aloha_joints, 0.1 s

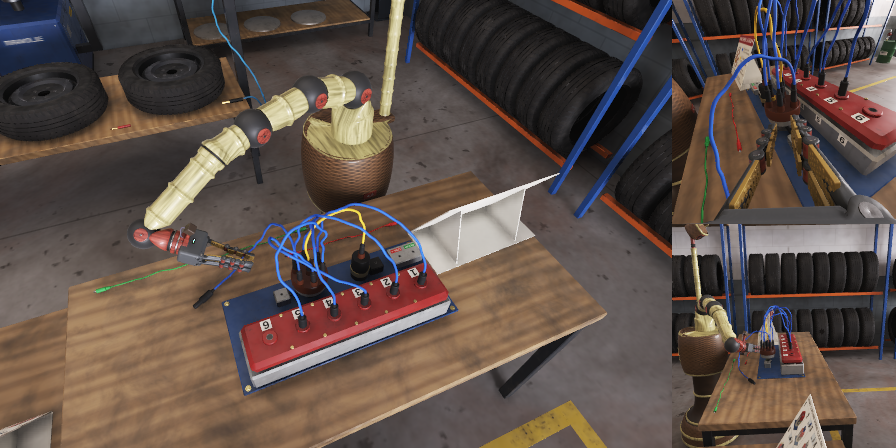R joints 71 72 11 32 49 113 48, 427 -571 157, 46 80 -37, 87 -50 -1, 22. Torso joints 222. Base. Camera 1117 -654 1059, -58 31 -75, 46 89 1
[1.244, 1.252, 0.194, 0.563, 0.857, 1.975, 0.839, 0.17, 0.222, 0.000, 0.000, 0.000]

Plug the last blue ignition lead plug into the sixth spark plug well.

[1.208, 1.267, 0.143, 0.469, 0.627, 1.967, 0.772, 0.27, 0.222, 0.000, 0.000, 0.000]
